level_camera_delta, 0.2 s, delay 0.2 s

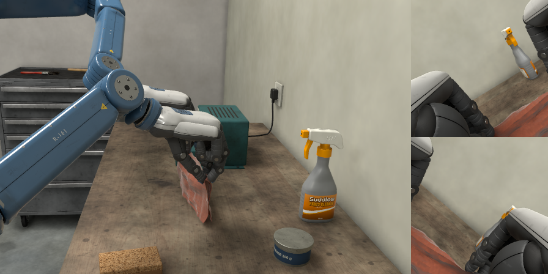R 15 344 835, 30 94 16, 88 -34 34, 0, tips 21 53 177, 34 70 178, 8 71 178, -15 61 80, -31 60 72. L -40 343 1012, 37 93 3, -91 36 -19, 0, tips 21 -57 177, 34 -67 177, 9 -73 178, -14 -61 79, -31 -59 72. Camera 469, 1 30 95, 100 -4 0

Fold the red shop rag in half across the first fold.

R515492504502500495500t502517494i498493497m500494497r500501500l501500501 L515491505502500495500t501483494i498504498m500508497r500500500l501500500
